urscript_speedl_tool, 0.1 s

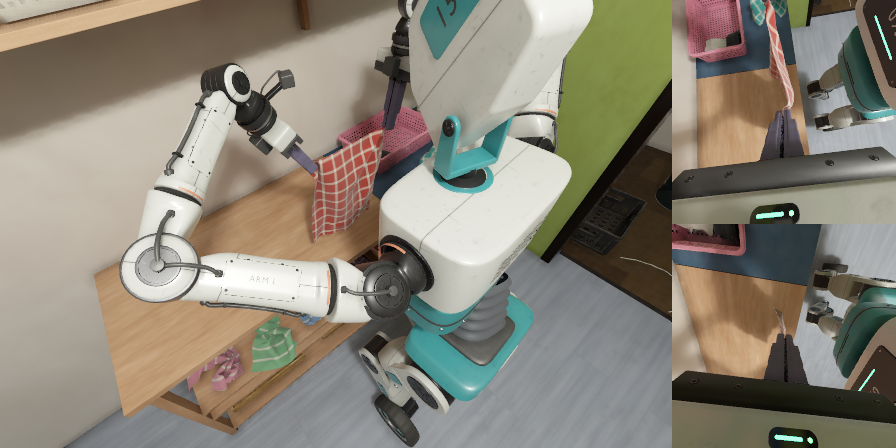R 100 431 717, -19 97 -15, 61 0 -80, 2. L -100 431 563, 37 88 29, 61 0 -79, 2. Base. Camera 773, -7 75 66, 100 9 0

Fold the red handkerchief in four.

speedl(in_tool([0.005, 0.001, 0.003, -0.01, -0.02, -0.01]), a=5) # right
rq_move(255) # right
speedl(in_tool([-0.002, -0.007, -0.007, 0.03, -0.02, 0.00]), a=5) # left
rq_move(255) # left
set_base([0.000, 0.000, 0.00])
